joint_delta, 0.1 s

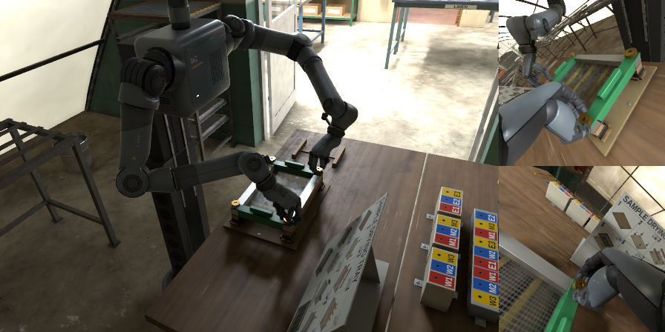R joints -5 30 -39 116 -7 -65 50, 464 -145 100, 1 2 -100, 100 0 1, 18, tips 17 28 123, 25 64 125, 6 63 124, -14 43 57. L joints 48 58 -70 98 108 -59 -80, 465 149 102, 0 0 -100, 39 92 0, 18, tips 15 -29 123, 25 -65 125, 6 -62 124, -14 -43 56. Torso joints 818. Base. Camera 795 -932 893, -41 71 -57, 88 46 -6

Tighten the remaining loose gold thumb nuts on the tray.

R497366504438331351685486t501505499i500497499m500498499r500500500 L545421488414506330305486t501495499i500504499m500502499r500500500 B500500500
